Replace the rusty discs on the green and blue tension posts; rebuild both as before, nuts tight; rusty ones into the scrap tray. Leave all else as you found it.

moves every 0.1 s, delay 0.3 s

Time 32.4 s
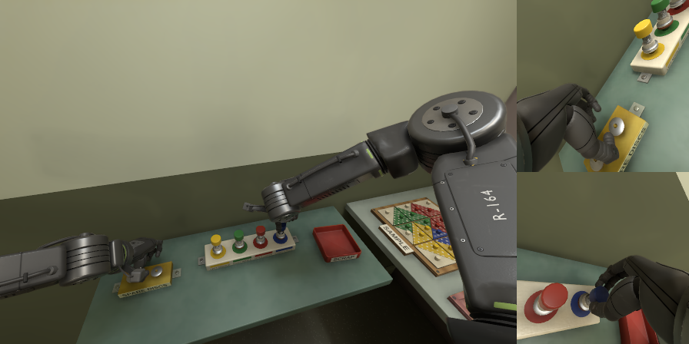C534 R517617354500600498524502597021t513522604i520555605m505557605r492534550l482533545e573531316 L432625326500600500487500401024t513486591i513435592m505463563r492466556l482468550e381548254

R503499500502436502500r499501499
R502499501501440502500
R502499502501444503500
R501499502501442502500
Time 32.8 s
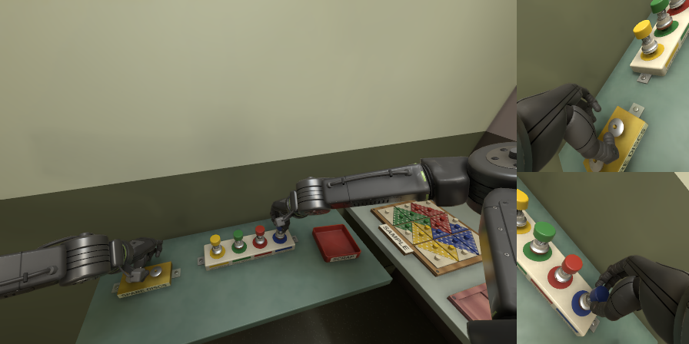C534 R517617353502600498447503585021t512523604i520556605m505557605r492534548l482534543e594545309 L431624326500600500487500401024t513486591i513435592m505463563r492466556l482468550e380548254

R500499502500438503500e486525513
R500499501499433503500
R499499501499430503500e463520524
R499498500499437503500
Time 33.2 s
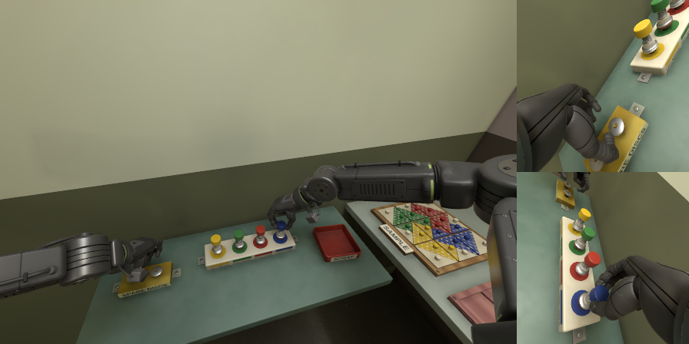C534 R517617354503600500406503534021t513523604i520556605m505557605r491535547l482535543e597549308 L432624326500600500487500401024t513486591i513435592m505463563r492466556l482468550e381548254

R499498500499448503500t498511497i499492498m500493498r500501499
R499499500499468502500t499505499i500497499m500497499
R499499499499487501500t500499500i500501500m500501500r500499500
R499499499500504500500t500499500r500499500
